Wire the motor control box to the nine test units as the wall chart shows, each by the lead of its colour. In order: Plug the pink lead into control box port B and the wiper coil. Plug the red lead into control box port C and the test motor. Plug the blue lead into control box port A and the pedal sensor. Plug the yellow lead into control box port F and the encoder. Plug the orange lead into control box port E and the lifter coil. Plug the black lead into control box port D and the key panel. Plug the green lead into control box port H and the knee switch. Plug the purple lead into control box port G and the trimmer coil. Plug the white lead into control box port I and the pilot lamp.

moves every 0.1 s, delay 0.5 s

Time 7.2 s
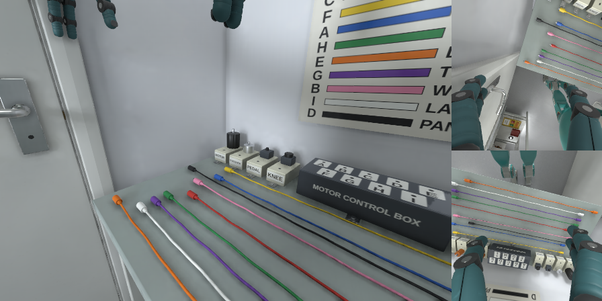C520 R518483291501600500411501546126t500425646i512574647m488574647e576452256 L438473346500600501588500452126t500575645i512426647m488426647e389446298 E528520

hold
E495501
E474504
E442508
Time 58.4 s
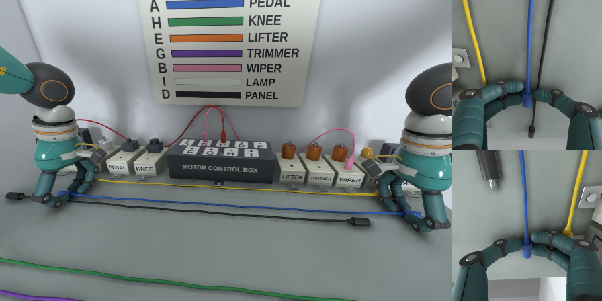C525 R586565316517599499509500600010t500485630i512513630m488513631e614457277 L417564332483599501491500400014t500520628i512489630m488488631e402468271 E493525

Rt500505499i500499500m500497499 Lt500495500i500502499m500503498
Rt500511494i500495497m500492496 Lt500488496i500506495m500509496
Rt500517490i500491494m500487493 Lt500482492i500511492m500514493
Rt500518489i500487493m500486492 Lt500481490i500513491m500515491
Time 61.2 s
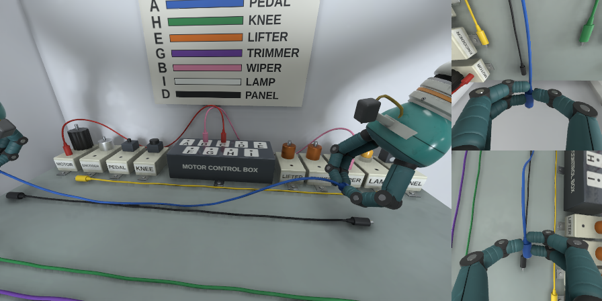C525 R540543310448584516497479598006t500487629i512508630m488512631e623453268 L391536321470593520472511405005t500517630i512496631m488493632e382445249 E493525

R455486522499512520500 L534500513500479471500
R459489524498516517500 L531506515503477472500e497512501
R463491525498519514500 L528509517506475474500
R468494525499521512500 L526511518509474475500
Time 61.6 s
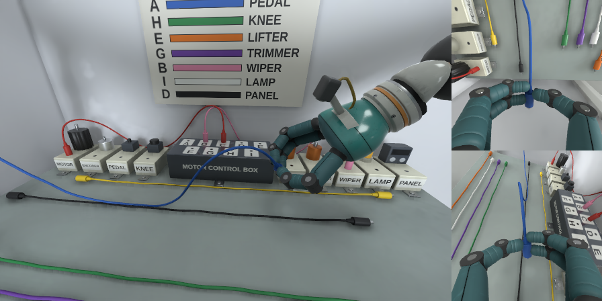C525 R517536314423561518503476597006t500487629i512508630m488512631e621463272 L393526320496599514482513402005t500517630i512496631m488493632e378443243 E493525

R472499526499524511500 L525514517511473476500
R474501527499527509500 L524514518513473478500
R476502527500529508500 L523514520514473479500
R477503527501530507500 L522515521516474480500
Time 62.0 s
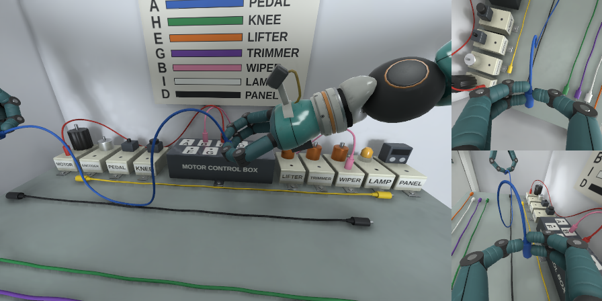C525 R496529326414537535531482593006t500487629i512508630m488512631e606467284 L410526327535591523525515404005t500517630i512496631m488493632e377449243 E493525

R477505527501531507500 L521516521517474482500
R478506529501533506500 L519516522519473483500e507526516
R480508530502534505500 L517516523520474484500e511538520
R484509530502533504500 L513516522520475486500
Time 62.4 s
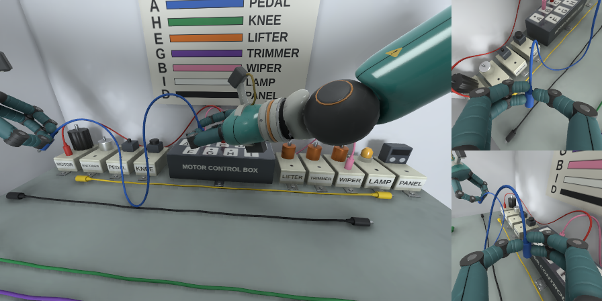C525 R486528337426528561561489578005t500487629i512508630m488512631e591467292 L419531335546573550560515422005t500517630i512496631m488493632e374455240 E493525

R487509530503532504500 L512512523520477487500
R492509529503528503500 L509510521516482490500
R496510528502523502500 L507508519511488494500
R499508526501517501500 L505505518507493497500
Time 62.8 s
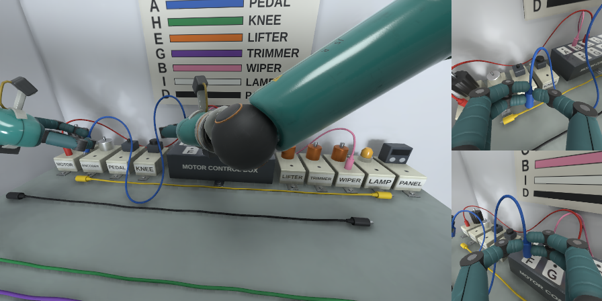C525 R477530352465519591593496537005t500487629i512508630m488512631e561480297 L428537347534541585591509459005t500517630i512496631m488493632e376468246 E493525

R501507522 L504505516
R502505517500502501500 L503503512
L502501506501500500500
R500502502t500514491i500487493m500487493
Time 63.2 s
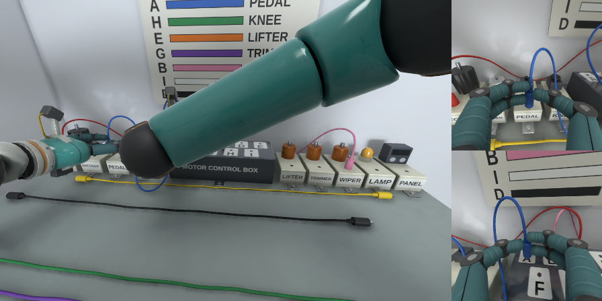C525 R474533363500515599600499501005t500487629i512508630m488512631e542489292 L431541356514519597599502485005t500517630i512496631m488493632e383482252 E493525

Rt500512493i500489494m500489494
hold
R500501500 L500502500
R500503500501500502500 L499503500502500500500
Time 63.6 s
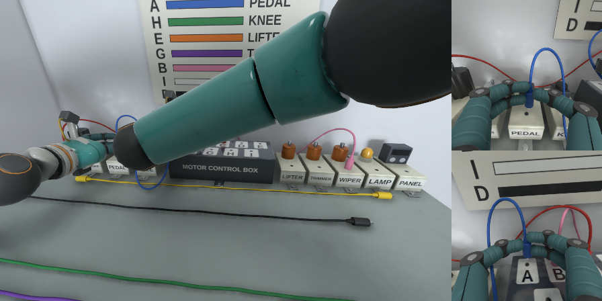C525 R475535372511514598599500489005t500487629i512508630m488512631e529494286 L432542362511514598599500489005t500517630i512496631m488493632e388489257 E493525

R499505499 L499505501504500501500
R499506499501500501500 L499507501
R499506499 L500506500
R500507500 L499506500
R500507500 L500506500
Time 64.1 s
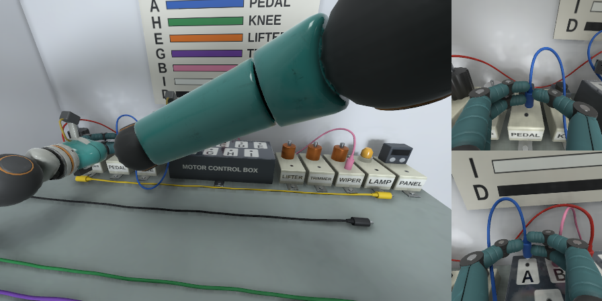C525 R475535372510514598599500489006t500487629i512508631m488512631e529494286 L432542362511514599599500489005t500517630i512496631m488493632e388489257 E493525

R500506500 L500506500
R500505500 L500507499
R500505500 L500509499
R499505500t500514491i500488493m500487493 L500510499
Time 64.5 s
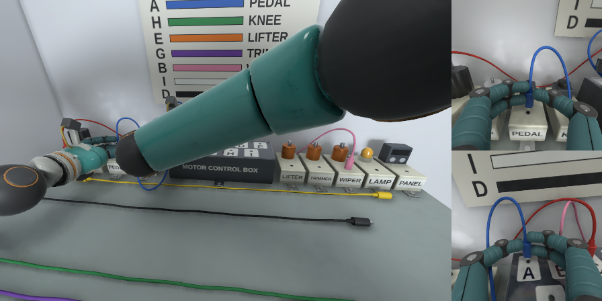C525 R474538371510513599599502489006t500487629i512508631m488512631e528496284 L431545362510510599599501489005t500517630i512496631m488493632e390492257 E493525

R499505500t500516490i500486492m500486492 L500510499
Rt500517488i500485490m500485490
hold
hold
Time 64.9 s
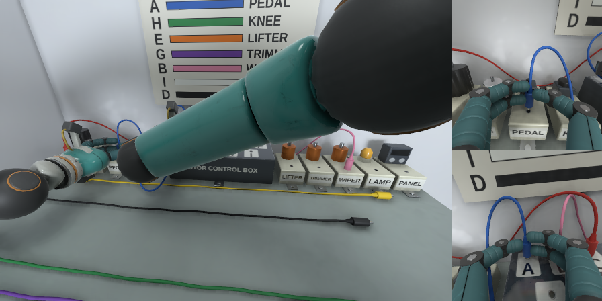C525 R474540372510513599599503489006t500487629i512508631m488512631e527498283 L431546363510509599599502490005t500517630i512496631m488493632e390494257 E493525

Ri500485491
hold
hold
hold
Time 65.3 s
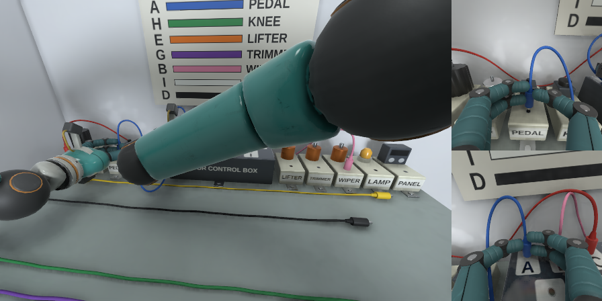C525 R474541372510512599599503489006t500487629i512508631m488512631e526499283 L431546363510509599599501490005t500517630i512496631m488493632e391494257 E493525

L500504499
L500498499
L500493499
L500490500t500480487i500515490
L500492501
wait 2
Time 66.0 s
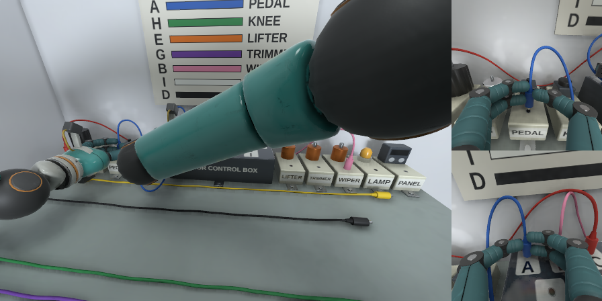C525 R474540372510512599599503489006t500487629i512507631m488512631e526499283 L431546363510510599599501490005t500517630i512496631m488493632e390493257 E493525

L500500500
hold
L499502499500500499500
L499503498501500499500
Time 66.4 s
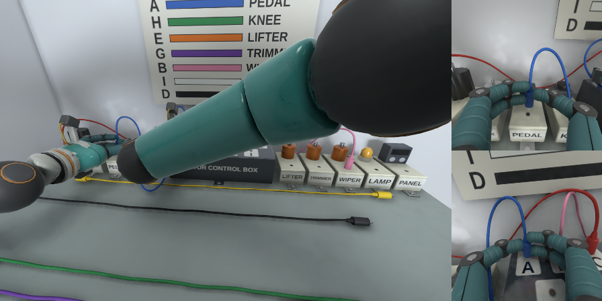C525 R474540372510513599599502489006t500487629i512507631m488512631e526498283 L431543362510510599599501489005t500517630i512496631m488493632e389491257 E493525

L499504497
hold
L499505499
L499506500
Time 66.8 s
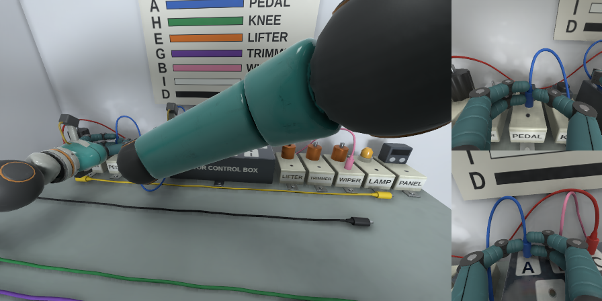C525 R474540371510513599599502489005t500487629i512507631m488512631e526498283 L431542362510510599599501489005t500517630i512496631m488493632e389491257 E493525

L500507500
L500506500
L500506500
L500505500
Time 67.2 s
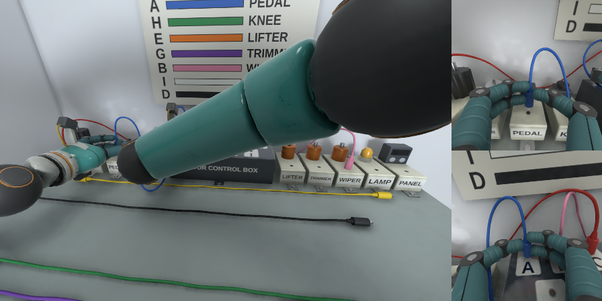C525 R474540371510513599599502489005t500487629i512507631m488512631e526498283 L431543361510509599599501489005t500517630i512496631m488493632e389492256 E493525

hold
hold
L500505500
L500506500
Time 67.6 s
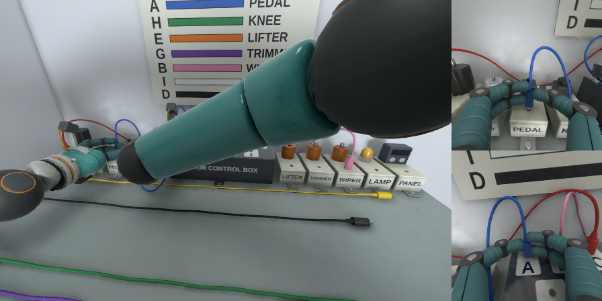C525 R474541371510513599599502489005t500487629i512507631m488512631e526498283 L431545361510509599599501489005t500517630i512496631m488493632e389493256 E493525

L500506500
hold
hold
hold
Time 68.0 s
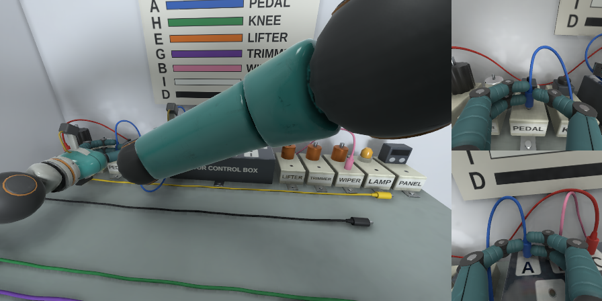C525 R474541372510512599599502489005t500487629i512507631m488512631e526498283 L431546361510509599599501490005t500517630i512496631m488493632e390494256 E493525

R500505500 L500508499
R500508500 L500512498
R499511500 L500515498
R499514500 L500517499
L499516499
